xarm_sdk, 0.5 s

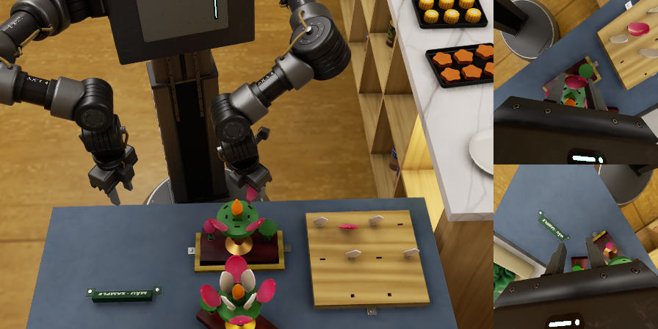R 452 -233 264, 0 1 -100, -72 69 1, 38. L 470 82 196, -11 20 -97, 87 49 0, 37. Base. Camera 1326 -138 1382, -61 14 -78, 25 97 -2
right.set_servo_cartesian([452.2, -232.8, 264.4, 179.6, 0.2, -134.0])
right.set_gripper_position(292)
left.set_servo_cartesian([470.3, 81.7, 196.0, 179.9, -12.9, 119.2])
left.set_gripper_position(284)
base.move(0.0, 0.0, 0.0)

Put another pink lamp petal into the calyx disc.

right.set_servo_cartesian([452.0, -232.4, 264.4, 179.6, 0.2, -134.0])
left.set_servo_cartesian([470.7, 82.2, 187.2, 179.9, -12.6, 119.1])
left.set_gripper_position(248)
base.move(-0.1, 0.0, 0.0)
